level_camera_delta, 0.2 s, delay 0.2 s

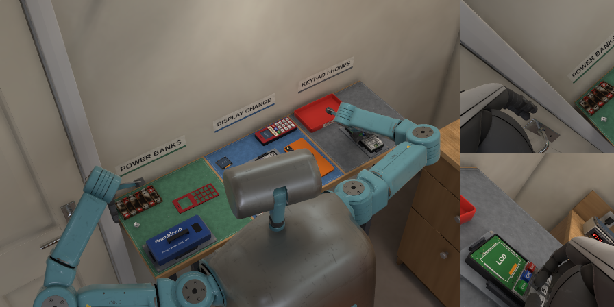R 401 1526 1425, 3 100 5, 86 -5 51, 4, tips 18 33 106, 19 61 108, 6 43 70. L -370 1228 943, 0 100 0, 53 0 -85, 96, tips 15 12 123, 21 -106 124, 4 -106 125. Base. Camera 1551, -3 74 67, 100 4 0

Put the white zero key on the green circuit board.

R462484494500488500501t500499500i500501500m500500504 L500500500 B500500500
